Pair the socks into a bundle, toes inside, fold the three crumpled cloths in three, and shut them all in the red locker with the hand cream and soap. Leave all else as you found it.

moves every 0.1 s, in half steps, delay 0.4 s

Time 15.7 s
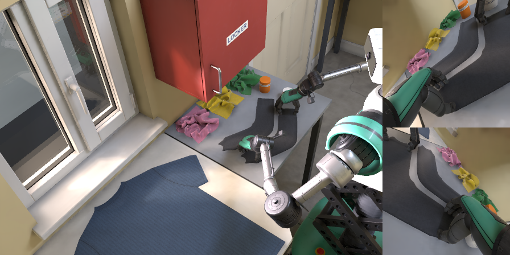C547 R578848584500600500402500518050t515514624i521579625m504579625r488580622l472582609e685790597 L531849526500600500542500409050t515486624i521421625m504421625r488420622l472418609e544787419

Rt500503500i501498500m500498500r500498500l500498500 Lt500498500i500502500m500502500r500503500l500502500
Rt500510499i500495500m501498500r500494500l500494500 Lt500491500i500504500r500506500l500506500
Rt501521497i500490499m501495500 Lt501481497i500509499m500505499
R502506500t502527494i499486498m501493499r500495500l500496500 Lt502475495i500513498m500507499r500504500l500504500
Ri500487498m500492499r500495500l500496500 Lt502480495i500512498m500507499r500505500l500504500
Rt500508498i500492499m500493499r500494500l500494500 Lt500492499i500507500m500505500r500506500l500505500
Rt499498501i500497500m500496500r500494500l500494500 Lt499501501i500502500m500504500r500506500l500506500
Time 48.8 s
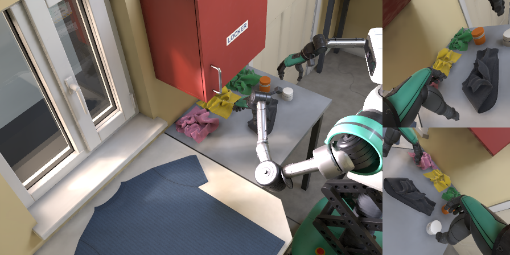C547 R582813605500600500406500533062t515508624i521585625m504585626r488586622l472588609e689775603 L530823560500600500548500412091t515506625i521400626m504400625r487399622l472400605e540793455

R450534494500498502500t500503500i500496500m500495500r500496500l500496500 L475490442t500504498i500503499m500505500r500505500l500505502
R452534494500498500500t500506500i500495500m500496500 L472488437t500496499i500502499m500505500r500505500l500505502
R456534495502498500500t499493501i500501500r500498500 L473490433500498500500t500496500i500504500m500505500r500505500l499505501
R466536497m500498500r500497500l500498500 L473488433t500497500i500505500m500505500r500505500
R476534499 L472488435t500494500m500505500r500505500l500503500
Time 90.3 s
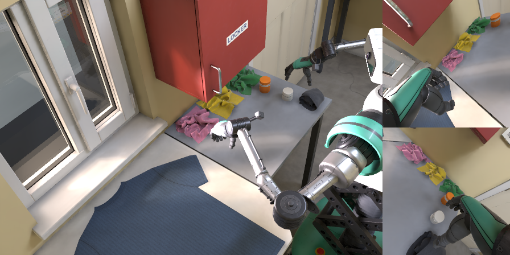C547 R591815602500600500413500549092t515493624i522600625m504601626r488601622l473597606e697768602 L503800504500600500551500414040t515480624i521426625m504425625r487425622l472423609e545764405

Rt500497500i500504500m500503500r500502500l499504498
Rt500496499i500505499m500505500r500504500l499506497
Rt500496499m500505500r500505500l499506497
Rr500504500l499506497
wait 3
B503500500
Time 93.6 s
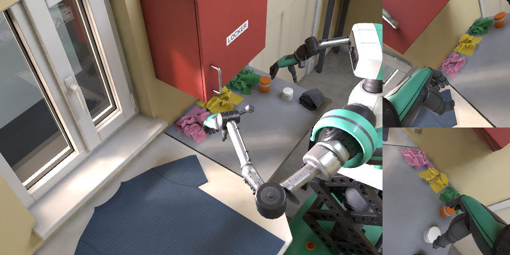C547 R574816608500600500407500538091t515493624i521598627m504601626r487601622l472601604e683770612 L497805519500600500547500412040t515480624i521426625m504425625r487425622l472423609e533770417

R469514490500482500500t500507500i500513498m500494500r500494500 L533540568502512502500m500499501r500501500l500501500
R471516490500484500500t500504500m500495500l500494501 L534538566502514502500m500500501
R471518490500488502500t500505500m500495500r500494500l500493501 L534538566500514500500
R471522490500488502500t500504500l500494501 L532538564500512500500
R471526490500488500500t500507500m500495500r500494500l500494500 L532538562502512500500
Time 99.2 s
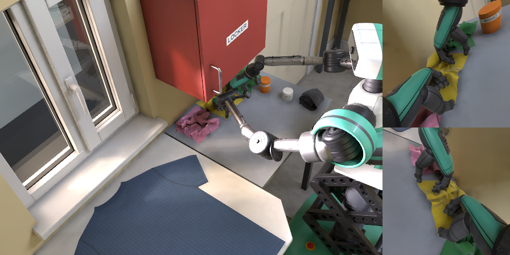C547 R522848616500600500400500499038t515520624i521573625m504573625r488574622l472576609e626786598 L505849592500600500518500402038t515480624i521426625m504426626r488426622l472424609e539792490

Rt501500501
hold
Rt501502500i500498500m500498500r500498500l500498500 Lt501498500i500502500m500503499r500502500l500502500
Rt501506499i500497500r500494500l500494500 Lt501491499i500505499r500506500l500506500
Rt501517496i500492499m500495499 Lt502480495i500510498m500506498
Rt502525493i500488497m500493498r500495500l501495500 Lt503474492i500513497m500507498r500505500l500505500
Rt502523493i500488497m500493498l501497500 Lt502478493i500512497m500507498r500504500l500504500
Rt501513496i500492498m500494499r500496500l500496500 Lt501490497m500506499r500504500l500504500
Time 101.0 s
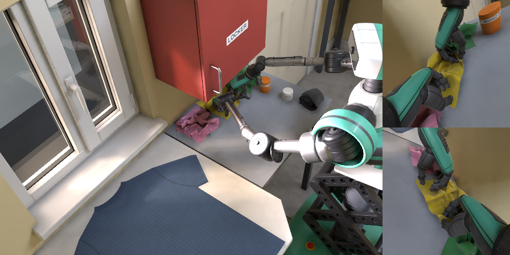C547 R522849616498600500400498499004t516541621i521558623m504562624r488560622l472562609e627787598 L505849592500600502518502402019t515469624i521435626m504435625r488435622l473433609e539792489

Rt501508497i499494498m501497499r500498500l500498500 Lt500498499i500502499m500501499r500502500l500502500
Rt500504499i499496499m500498500 Lt501490497i500506498m500503499r500503500l500503500
Rt500505499 Lt502481492i499511496m500506498
Rt501512496i500492498m500496499l500499500 Lt504472486i499516494m500509497
Rt502517493i500489496m500495498r500499500l500499500 Lt504474485i499515493m501508497r500501500l500501500
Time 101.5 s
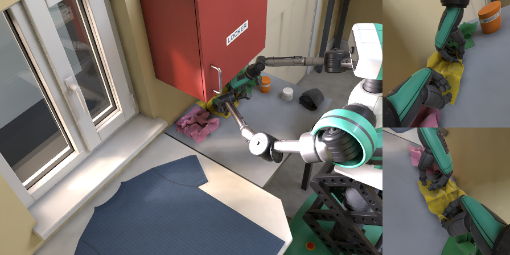C547 R522849616498600500400498499001t516542621i521557624m504558624r488557622l472559609e627787598 L505849592500600502518502402007t516461623i521440625m504438625r488440622l473438609e539793489

Rt503524488i500485494m501492497r500498500l500498500 Lt505475484i499518492m501507497r500501500l500501500
Rt502523489i499485494 Lt500513506i501500502m500498503r500499500l500499500
Rt502522489 Lr500499500l500499500
Rt502520490i498486495r500499500l500499500 Lt501509504i505499500m500496502r500501500l500501500
Rt501518492m500493498r500499500l500499500 Lt500506502i502500500m500499501r500501500l500500499
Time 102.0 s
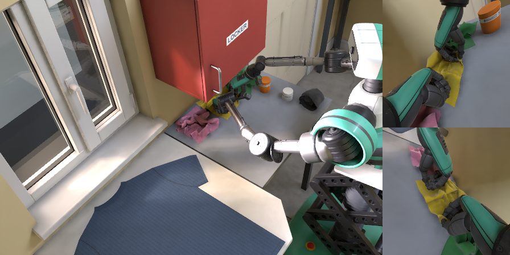C547 R522849616498600500400498499000t516542622i521557625m504558624r488555622l472557609e627787598 L505849592500600502518502402000t515450619i520443624m504445622r488443622l473441609e539793489

Rt502521490i500485494m500493497 Lt500500501i500503500m500502500r500503500l500503500
Rt505533481i500478490m500489495r500499500l500499500 Lt500499501i500503500m500504500r500505500l500505500
Rt505534479i499477489 Lt500498501i500504500m500505500r500505500l500504500
Rt505535479m500488494 Lt500496500i500505500m500505500r500505500l500506500
Ri500476489r500499500l500499500 Lt500496500m500504500r500505500l500505500
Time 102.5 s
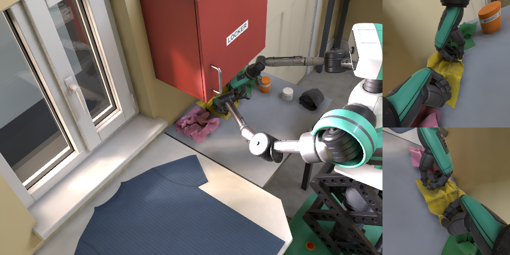C547 R522849616498600500400498499000t516543622i520558625m505557625r488553622l472555609e627787598 L505849592500600502518502402001t515459623i521443625m504443625r488444622l473442609e539793489

Ri497476489 Lt500495500i500506499m500505500
Rt504535478r500499500l501499500 Lm500503500
Rt505535478i499474488m502488494r500499500l501499500 Lt502483493i499511496m500505498
Lt504464483i497521491m501510495
Lt506459477i497523489m501512493
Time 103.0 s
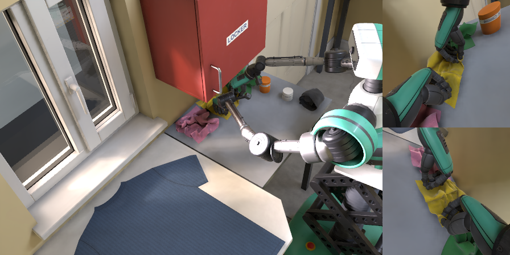C547 R522849616497600500400497499000t517543622i522558625m503556625r488552622l472554609e627787598 L505849592500600502518502402000t515458625i521447626m504449625r487450622l472449609e539793489

L500498500t505472486i497518492m500506496r500498500l500498500
L500492500t502491496i498508497m500501499r500497500l500497500
L500488500t501510501i499495500m500491501r500490500l500490501
L500486500t501507501i499500500m500497501r500496500l500496500
Rt504536478 Lt501511501i500496499m500492501r500493500l499493500
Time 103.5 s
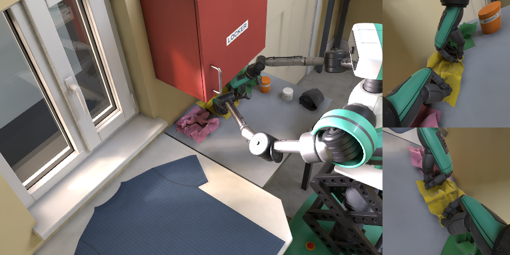C547 R522848616497600500400497499000t517543622i522558626m505556625r488551622l473553609e627787598 L505849592500600502518502402000t514452624i522449626m505452625r487453622l472451609e539793489

L500498500502500500500t501504500i500500499m500498500r500499500l500499499
Lt500508500i500492500m500493500r500494500l500494500
Rr500499500 L498500500502500500500t500501500i500498500m500499500r500499500l501499500
Lt500506500i500494500m500494500r500494500l501494500
L500500500502500500500t500502500i500499499m500498499r500498500l500498500
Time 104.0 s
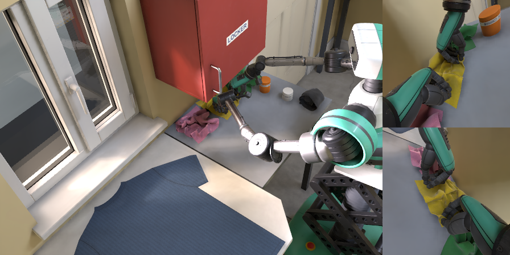C547 R522848616497600500400497499000t517543622i522558626m505556625r488551622l473553609e627787598 L505846592500600502518502402000t515459624i521446626m504447626r487446622l472444609e538792488

L500500500504500501500t500508500i500493500m500493500r500493500l500493500
Lt500502500i500499500m500499500r500499500l500499500
L498500498502500500500t500506500i500494500m500494500r500494500l500494500
L498500498502500500500t500502500i500499500m500498500r500498500l500498500
Lt500507500i500493500m500493500r500493500l500493500
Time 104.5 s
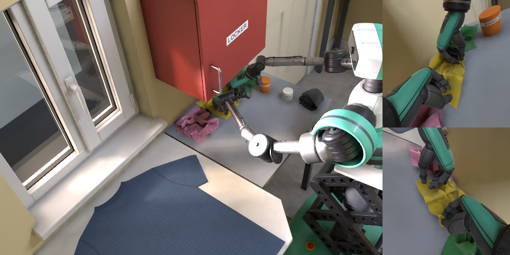C547 R522848616497600500400497499000t517543622i522558626m505556625r488550622l473553609e627787598 L505847592499600504518504402011t515466624i521440625m504440625r487439622l473437609e538793488

Lt500510500i500491500m500491500r500491500l500491500
L502502500
L502506500
L500508500
L500510500
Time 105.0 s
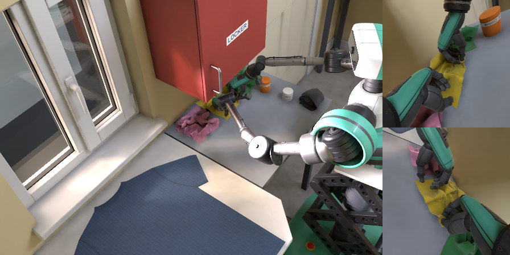C547 R522848616497600500400497499000t517543622i522558626m505556625r488550622l473553609e627787598 L505847591499600506518506402023t515472624i521434626m504434625r487434622l472432609e538794486

L500510500
L500508500
L498508500
Rm500487494
Lt501499500
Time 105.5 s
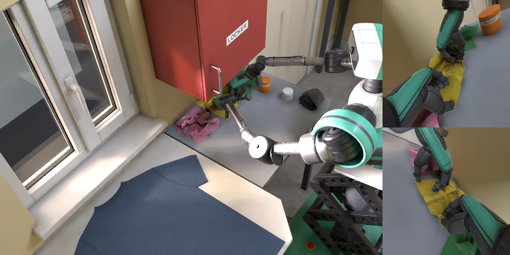C547 R522848616497600500400497499000t517543622i522558626m505556625r488550622l473553609e627787598 L505848591499600506518506402040t515481624i521426625m504426625r487425622l472424609e538794486

Rl500499500
Lt501497500i500502500m500502500r500502500l500502500
Lt501494500i499503500r500506500l500506500
L500508500t500498500i500502500r500502500l500502500
Lt500495500i500503500m500501500r500504500l500504500
Lt501484497i500509498m500505499r500504500l500504500
L500508500498500500500t500496500i500504500m500504500r500503500l500503500
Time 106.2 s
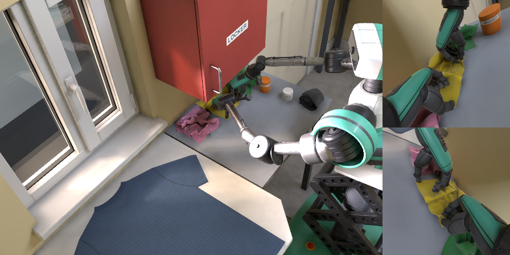C547 R522848616497600500400497499000t517543623i522558626m503556625r488550622l473552610e627787598 L505848592499600506518506402040t515481624i521426625m504426625r487426622l472424609e538794487

Lt500497500i500503500m500505500r500503500l500503500
Lt500502501i500499501m500500501r500503500l500503500
Lt501490498i500506499m500502499r500504500l500504500
Lt500502501i500501500m500502500r500501500l501500500
Lt500497499i500503499m500503499r500503500l501503500
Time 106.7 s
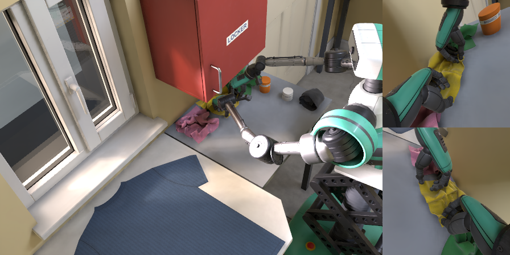C547 R522848616497600500400497499000t517543623i522558626m503556625r488550622l473552609e627787598 L505849592499600505518505402022t515470623i521435624m504431625r487432622l472431609e539794487

Lt501494499i500504499m500504500r500504500l500504500
Lt500505502i500498501m500500501r500498500l500499500
Lt499505502i500499501m500501501r500499500l500499500
Lt500501501i500501500m500501500r500503500l500503500
Lt501487496i499509497m500505498r500506500
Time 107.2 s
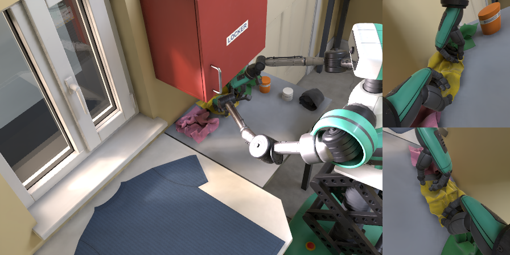C547 R522848616497600500400497499000t517543623i522558626m503556625r488550622l473552609e627787598 L505849592499600505518505402016t515467623i521436625m504434625r487436622l473433609e539794487

L498504498498500500500t503475490i499515495m500508497l500505500
L498504500t499502501i500501501m500504500r500501500l500501500
Lt500498500i500500501m500501500r500501500l500502500
L500500502498500500500t502484493i500510497m500504499r500502500l500502500
Lt505468481i499518492m501509496r500503500l500503500
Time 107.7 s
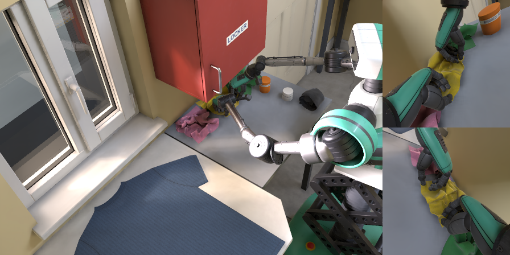C547 R522848616497600500400497499000t517543623i522558626m503556625r488550622l473552609e627787598 L505849592499600505518505402010t516464623i521440624m504437625r487440622l472438610e539794487

Lm501509496r500503500l500503500
Lt505474484i500519491m501508497r500503500
Ll500502500
Li503521491m500509497r500502500
Lt506475484m500509496l501502500
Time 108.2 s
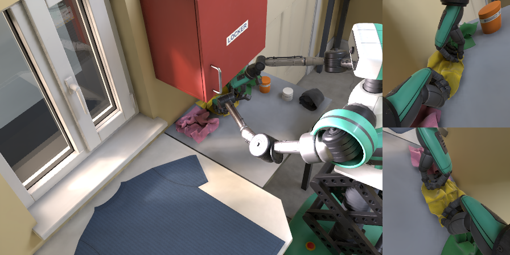C547 R522848616497600500400497499000t517543623i522558626m503556625r488550622l473552609e627787598 L505849592499600504518504402000t515451619i520444624m504444623r487443622l472441610e539793488

Li503522490r500502500
Lt506475484m501509496l500502500
Lt506475484i499521490
Lt506476485
L502494500t504483491i499516493m501506497r500499500l500499500
